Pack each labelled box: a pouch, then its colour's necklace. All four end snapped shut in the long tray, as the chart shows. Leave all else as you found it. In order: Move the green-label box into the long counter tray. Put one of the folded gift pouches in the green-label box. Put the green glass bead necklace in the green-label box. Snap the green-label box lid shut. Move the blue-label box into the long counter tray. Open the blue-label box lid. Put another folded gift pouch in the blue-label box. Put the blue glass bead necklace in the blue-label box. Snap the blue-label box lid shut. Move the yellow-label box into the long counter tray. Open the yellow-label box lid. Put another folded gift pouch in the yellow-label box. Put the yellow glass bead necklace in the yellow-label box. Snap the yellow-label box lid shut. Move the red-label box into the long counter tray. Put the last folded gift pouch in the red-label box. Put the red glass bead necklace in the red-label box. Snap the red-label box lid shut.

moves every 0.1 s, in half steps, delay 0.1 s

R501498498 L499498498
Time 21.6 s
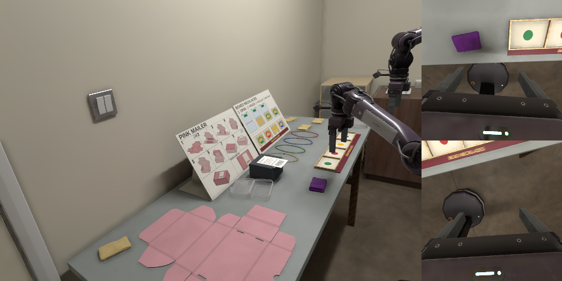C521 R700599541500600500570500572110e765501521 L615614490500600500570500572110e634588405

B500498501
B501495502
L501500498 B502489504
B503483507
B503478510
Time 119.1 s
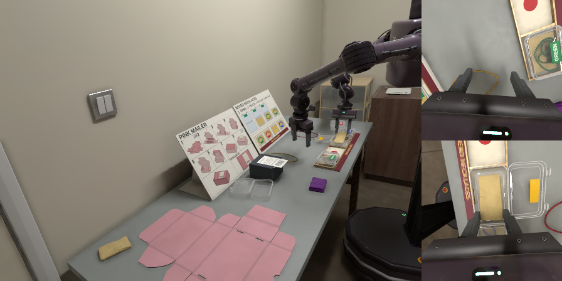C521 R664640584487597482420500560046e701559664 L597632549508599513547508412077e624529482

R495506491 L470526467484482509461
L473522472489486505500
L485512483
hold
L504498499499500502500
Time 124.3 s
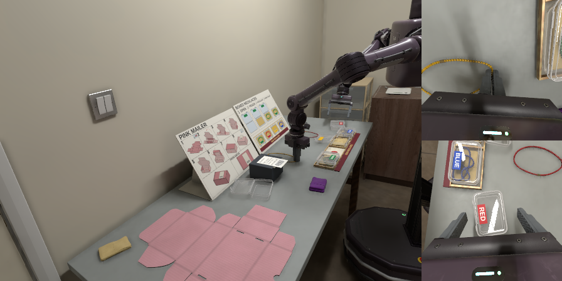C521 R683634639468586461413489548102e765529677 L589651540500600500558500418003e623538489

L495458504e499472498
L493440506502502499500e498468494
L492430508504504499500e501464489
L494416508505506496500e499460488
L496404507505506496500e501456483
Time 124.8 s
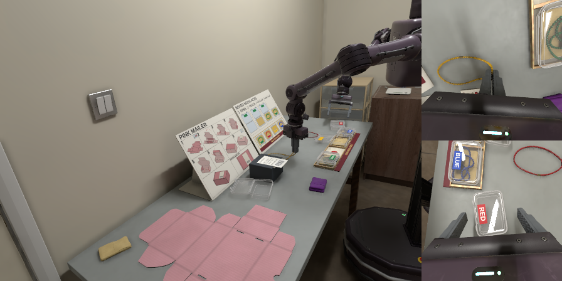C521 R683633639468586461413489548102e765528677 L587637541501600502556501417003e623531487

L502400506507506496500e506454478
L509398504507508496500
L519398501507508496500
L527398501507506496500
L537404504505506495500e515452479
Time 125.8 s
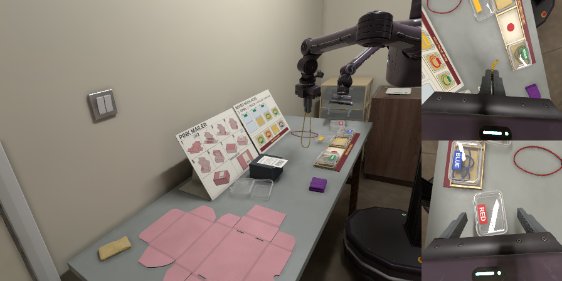C521 R683634639468586461413489548102e765529677 L605593548508599513545508411003e630508473

L593510549507506494500e492508515
L593510551507506494500e488508518
L593508551509508495500e489508526
L591506549508508498500
L590508547507508496500
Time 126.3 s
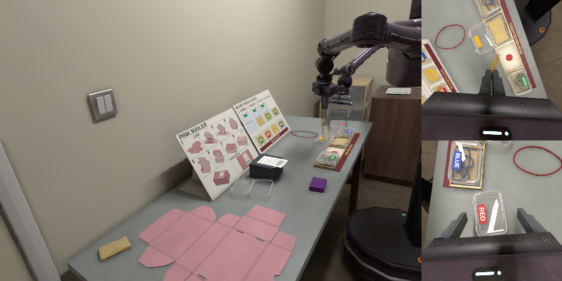C521 R682633639468586461413489548102e765529677 L630595562513598518539512409003e628508478

L590508546507506496500
L580506542507506496500
L570506536505506496500
L558504527505504496500
L546502522506504498500
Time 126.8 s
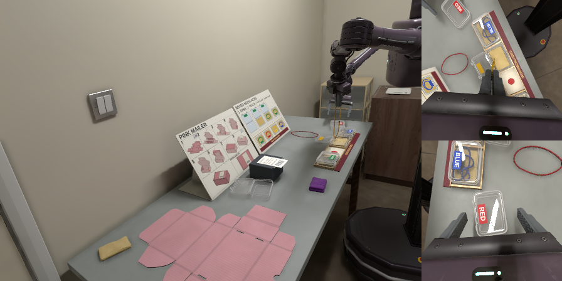C521 R683634639468586461413489548102e765529677 L654598576517596523534516407003e624511489

L533502516e497498526
L523502508502502499500
L511500503
hold
hold
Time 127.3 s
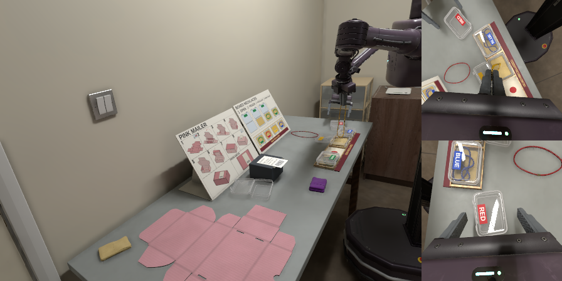C521 R683634639468586461413489548102e765529677 L661598579518595525532518407003e623512495

hold
hold
hold
hold
hold
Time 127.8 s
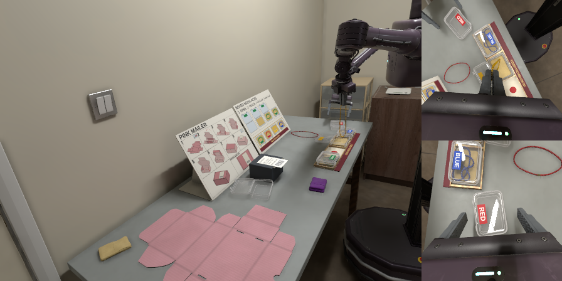C521 R683634639468586461413489548102e765529677 L661598579518595525532518407003e623512495

hold
hold
hold
hold
hold
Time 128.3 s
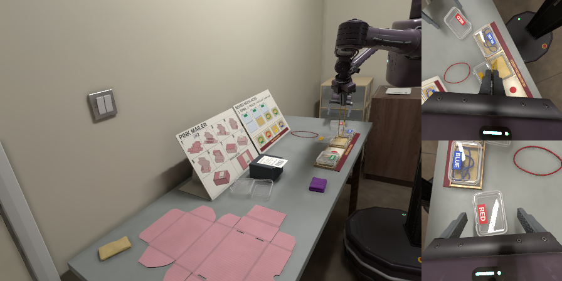C521 R683634639468586461413489548102e765529677 L661598579518595525532518407003e623512495

hold
hold
hold
L501520498
L501544496
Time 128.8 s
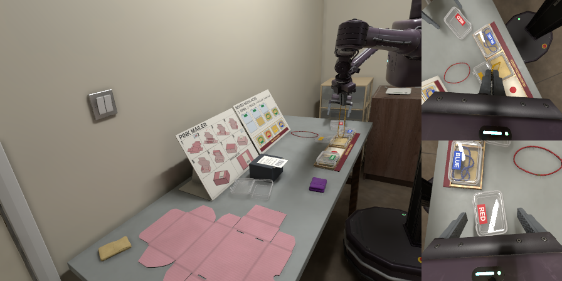C521 R683634639468586461413489548102e765529677 L661598579518595525532518407003e623512495

L497554490
L494556487
L491558482
L488556479e499528490
L486554481e500526492
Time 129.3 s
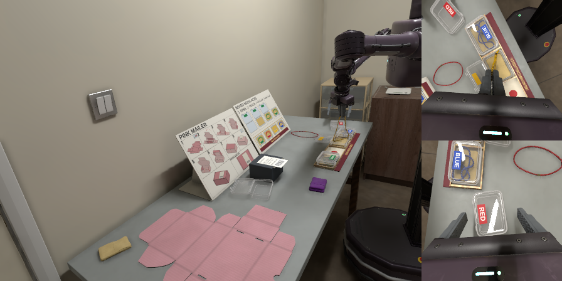C521 R683634639468586461413489548102e765529677 L659614577519595525532518407003e622520495

L488556487e498526499
L490558493
L491560498
L497558505
L503554512
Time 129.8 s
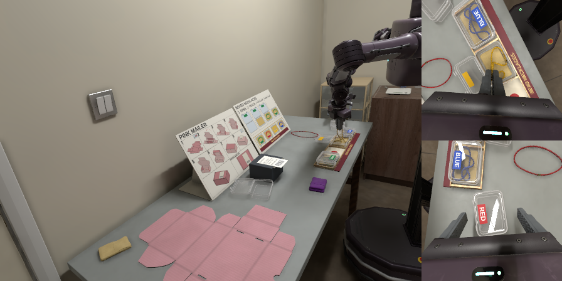C521 R683634639468586461413490548102e764528677 L656631575519595525532518407003e622528495

L512554513
L519552515
L518542514
L515530510500500500516
L510516506
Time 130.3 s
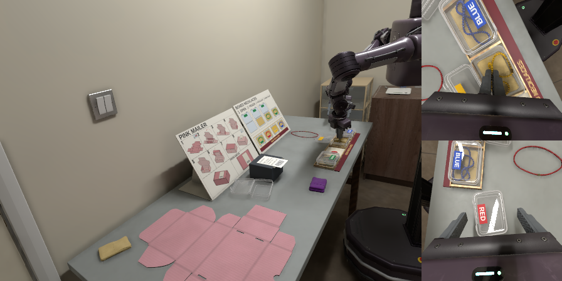C521 R683634639468586461413489548102e764528677 L659644579519595524532518407003e622538502

hold
hold
L501502496
hold
L500498494
L497478488e495482491
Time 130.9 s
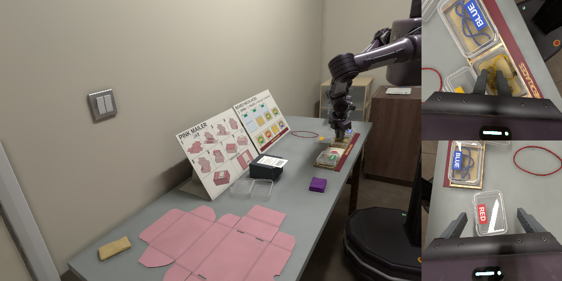C521 R683634639468586461413489548102e764528677 L660645580519595525532518407019e623540504

L491456484e494464485
L489440482
L491440482
L495462489
hold
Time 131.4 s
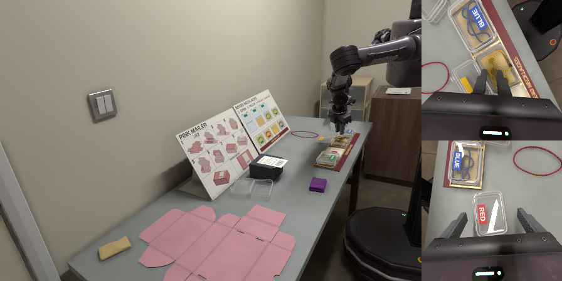C521 R682633639468586461413489548102e765529677 L658634577518595525532518407019e621532498

hold
hold
L478494504514504506540
L457490508527508513540
L448488506531510514540
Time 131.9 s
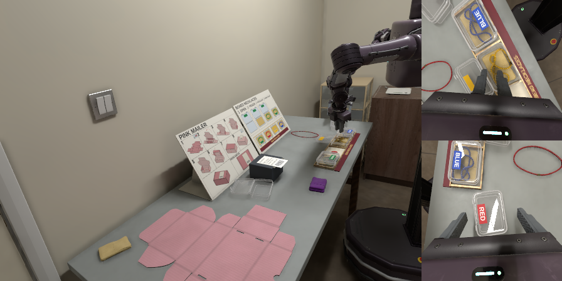C521 R683634639468586461413489548102e765529677 L657632577518595526531519407019e622531495

L448488508533510514540
L449488510533510516540
L449486510532510516540e515502448
L449486510532508516540e515502456
L447486511532508516540e516514462
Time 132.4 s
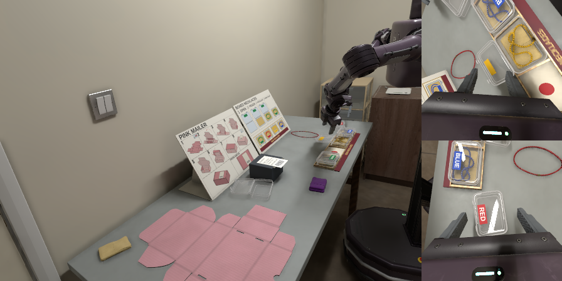C521 R683633639468586461413489548102e765529677 L642629580509585551518549415056e625532479

L451496510532510516532e516522467
L453504509532510516500e512526478
L463522508529508513500e508534492
L476538509524506510500e503542510
L492546508514504506500e500540516
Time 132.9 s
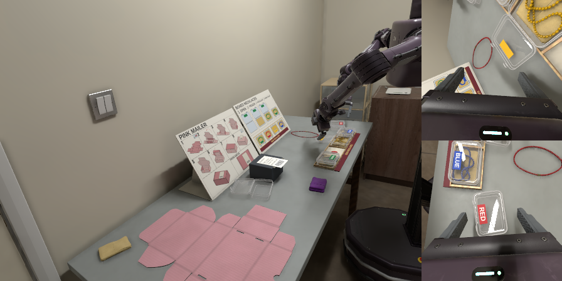C521 R683634639468586461413489548102e765529677 L628630584503566575501575434110e629538471

L502542508e502538514
L511524511e503530510
L516508514e501520510
L514500515e499512511
L512496513
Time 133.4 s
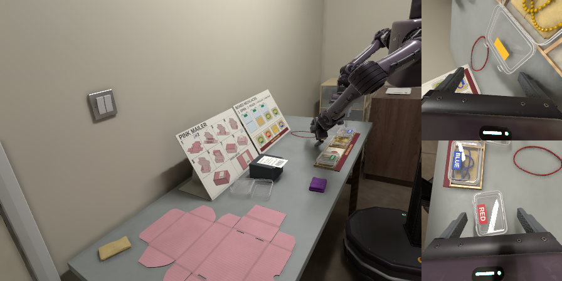C521 R683634639468586461413489548102e765529677 L628638587503561579498579439110e629546474

L507486509
L501478502
L501468498
L507460494
L513456488
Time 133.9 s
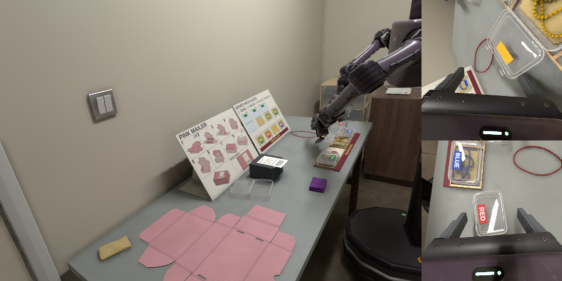C521 R683634639468586461413489548102e765529677 L629634590503562579498579438110e629545474

L520456484
L528460480
L532466474
L538478471
L541486470e514490475
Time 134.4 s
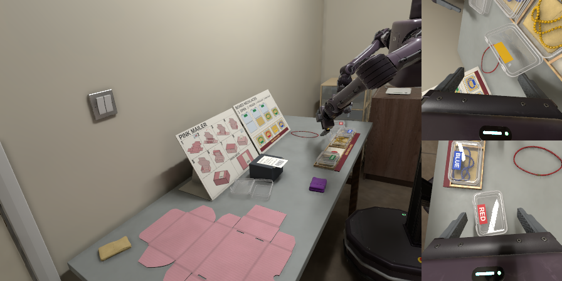C521 R683634639468586461413489548102e765529677 L635623585503562579498579438110e632540466

L541498470
L536504473
L524506481
hold
hold
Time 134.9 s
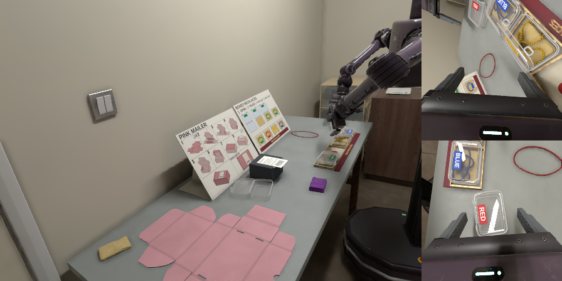C521 R683633639468586461413489548102e765529677 L644622578503562579498579438110e635539460

hold
hold
hold
hold
hold
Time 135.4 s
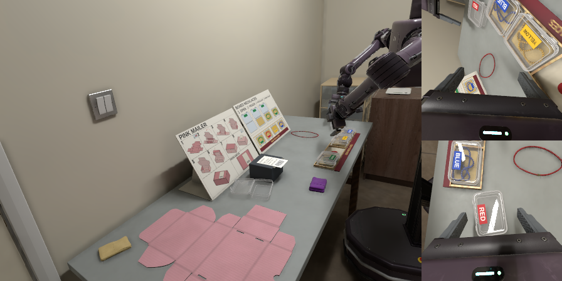C521 R683634639468586461413489548102e765529677 L644623578503562579498579438110e635539459

hold
R497516497500496500500 L534500503
R495534495500492500500 L566500506
R496544495500490500500 L586504511
R499544496500492500500 L588508511e502544516
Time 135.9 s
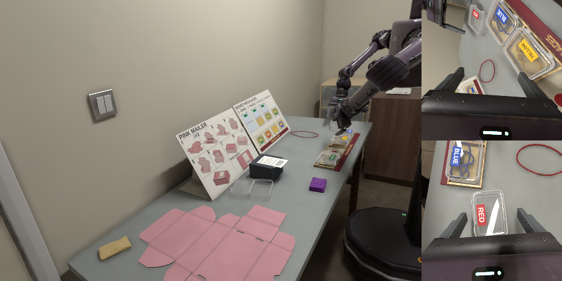C521 R682638638470586459411490544102e762531678 L653623579503562579498579438110e635541460

R501536498 L564522507e504544513
R502524499500500500460 L534534503
R501512498501500502460 L515530500
R501504498500500500460 L506518498
R501498498 L501514498
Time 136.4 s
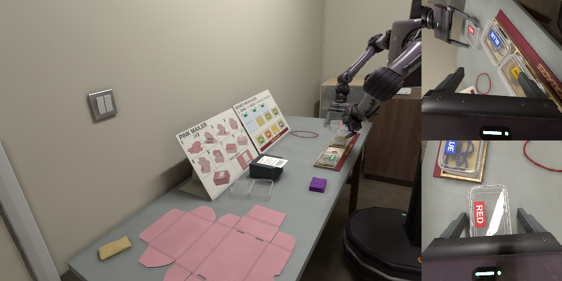C521 R682646638471586458410489542102e757535679 L665629581503562579498579438110e636551464

L501512498
R499498498501500502460 L501510498
R500500500501500502460 L499506498
R502500499500500500490 L499492498
R500496500502500499490 L498476494
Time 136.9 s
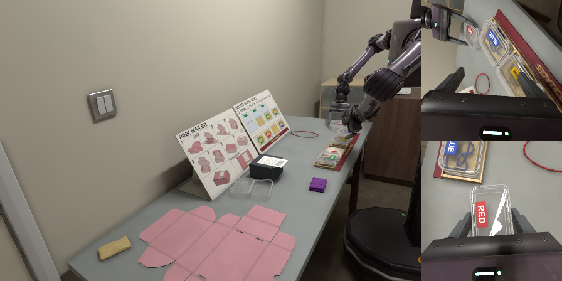C521 R682646638470586458410489542077e757535679 L665630581503562579498579438110e636551465

R499476498502500499490 L488456480
R500454494 L476450465
R499448488 L484468471
R497452482
R495470489
